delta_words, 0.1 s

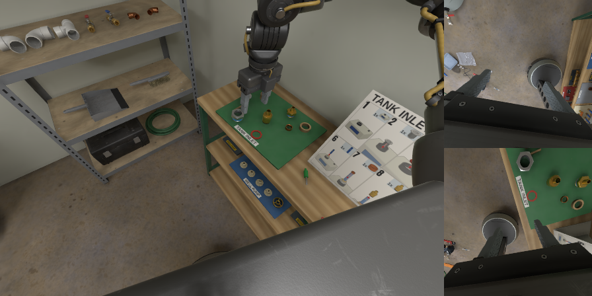R 98 411 449, 0 100 0, 84 1 54, 66. L -602 264 58, 0 100 0, 95 0 30, 110. Base. Camera 643, 0 82 57, 100 0 0

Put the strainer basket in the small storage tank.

R right 1 tipaway 0 L right 1 up 1 away 1 tipaway 0 B502500504
